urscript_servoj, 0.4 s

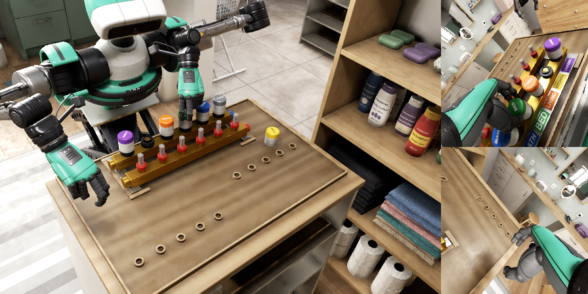R joints 124 71 -83 94 95 -77 5, 581 -331 1022, 0 1 -100, 94 35 0, 55, tips 14 12 124, 24 81 125, 6 81 125, -10 40 66, -22 39 60. L joints 143 53 -94 136 92 -70 59, 399 48 987, 0 0 -100, -87 49 0, 34, tips 14 -21 124, 24 -70 125, 3 -70 124, -10 -43 56, -22 -42 51. Torso joints 131. Base. Camera 1216 -487 1707, -57 49 -66, 60 80 6
servoj([2.1714, 1.2333, -1.4468, 1.6489, 1.6661, -1.3362, 0.0879]) # right
rq_move(110) # right
set_thumb([0.014, 0.012, 0.124]) # right
set_index([0.024, 0.081, 0.125]) # right
set_middle([0.006, 0.081, 0.125]) # right
set_ring([-0.010, 0.040, 0.066]) # right
set_little([-0.022, 0.039, 0.060]) # right
servoj([2.4922, 0.9187, -1.6436, 2.3769, 1.6136, -1.2284, 1.0292]) # left
rq_move(164) # left
set_thumb([0.014, -0.021, 0.124]) # left
set_index([0.024, -0.070, 0.125]) # left
set_middle([0.003, -0.070, 0.124]) # left
set_ring([-0.010, -0.043, 0.056]) # left
set_little([-0.022, -0.042, 0.051]) # left
set_torso([0.131])
set_base([0.000, 0.000, 0.0000])

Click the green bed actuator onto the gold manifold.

servoj([2.1695, 1.2335, -1.4480, 1.6502, 1.6655, -1.3345, 0.0885]) # right
set_thumb([0.015, 0.011, 0.124]) # right
set_middle([0.006, 0.082, 0.125]) # right
set_little([-0.021, 0.039, 0.060]) # right
servoj([2.4990, 0.9218, -1.6305, 2.3640, 1.6340, -1.2405, 1.0155]) # left
rq_move(160) # left
set_thumb([0.014, -0.020, 0.124]) # left
set_index([0.024, -0.071, 0.125]) # left
set_middle([0.003, -0.070, 0.125]) # left
set_base([0.000, 0.000, 0.0001])
